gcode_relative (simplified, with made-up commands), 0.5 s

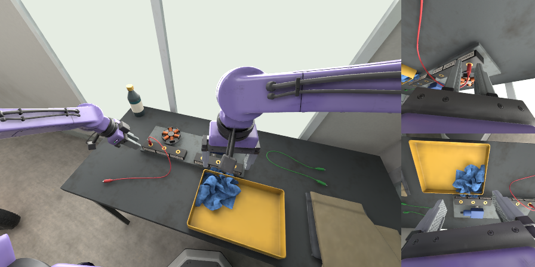R 356 -45 1003, 0 0 -100, 0 100 0, 94. L 537 308 814, 22 -39 -89, 87 49 0, 28. Base. Camera 128 6 1372, 65 4 -76, 7 -100 0

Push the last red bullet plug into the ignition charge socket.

T2 G91 G1 X-45.6 Y19.0 Z20.2 A18.4 B9.7 C-3.3 S27.8
